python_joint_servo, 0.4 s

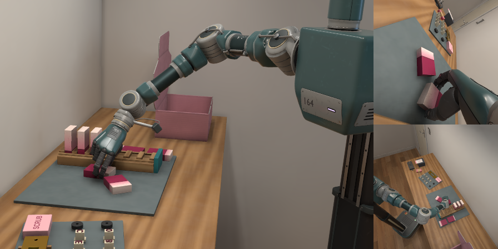R joints 39 87 -76 82 149 -26 -109, 448 -512 30, 28 -22 -94, 64 77 1, 52, tips 14 5 125, 23 71 125, 6 71 125, -10 42 56, -22 42 51. Torso joints 775. Base. Camera 877 853 592, -44 -85 -28, -89 45 5
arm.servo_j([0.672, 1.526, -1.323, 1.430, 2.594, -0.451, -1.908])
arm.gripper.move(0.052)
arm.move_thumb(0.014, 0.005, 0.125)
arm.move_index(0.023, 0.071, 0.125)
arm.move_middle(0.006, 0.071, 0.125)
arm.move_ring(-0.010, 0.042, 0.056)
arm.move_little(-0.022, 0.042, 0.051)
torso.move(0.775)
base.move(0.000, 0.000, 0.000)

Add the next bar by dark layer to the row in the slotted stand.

arm.servo_j([0.666, 1.528, -1.327, 1.426, 2.601, -0.454, -1.918])
arm.gripper.move(0.037)
arm.move_thumb(0.015, 0.024, 0.124)
arm.move_index(0.022, 0.061, 0.123)
arm.move_middle(0.006, 0.062, 0.122)
arm.move_little(-0.021, 0.041, 0.052)
